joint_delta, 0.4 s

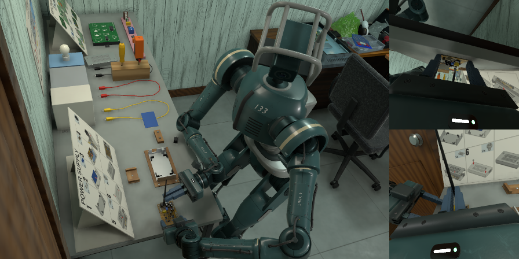R joints 35 2 -83 99 -44 -85 -100, 455 94 80, 98 8 -17, 8 -100 0, 6. L joints 64 54 -87 87 131 -55 92, 456 159 16, -7 -78 -62, 100 -9 0, 61. Torso joints 361. Base. Camera 778 715 1129, -38 -60 -70, -90 42 12

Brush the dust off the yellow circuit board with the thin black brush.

R492503493471489519528494 L500500500500500500500490 B500500500
